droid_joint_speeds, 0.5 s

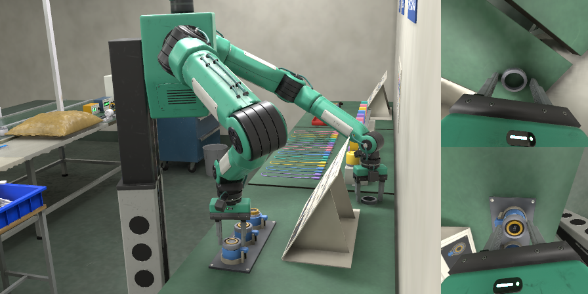R joints 55 60 -132 134 18 -63 -162, 177 -271 67, -1 1 -100, -100 10 1, 55. L joints 62 14 -97 49 -103 62 -47, 679 136 17, 0 0 -100, 100 6 0, 71. Torso joints 835. Base. Camera 195 -1530 684, -3 96 -26, 100 2 -5

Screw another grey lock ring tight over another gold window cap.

[-0.37, 0.12, 0.43, 0.00, 0.03, -0.08, 1.31, 0.59, 0.00, 0.00, 0.00, 0.00, 0.00, 0.00, 0.00, 0.35, 0.000, 0.000, 0.000, 0.000]
